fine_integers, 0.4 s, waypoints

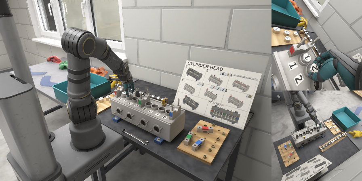R 411 83 937, 0 0 -100, 94 35 0, 25, tips 12 19 104, 20 57 106, 5 57 105. Base. Camera -276 -609 1433, 66 61 -44, 66 -75 -5
41099,8337,93706,-17943,-25734,-33,2480,1224,1919,10447,1997,5658,10551,522,5659,10476,0,0,0

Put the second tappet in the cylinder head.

41098,8323,93227,-17942,-25735,-23,1003,1429,3635,10018,1884,4755,10316,513,4987,10215,-4,0,1
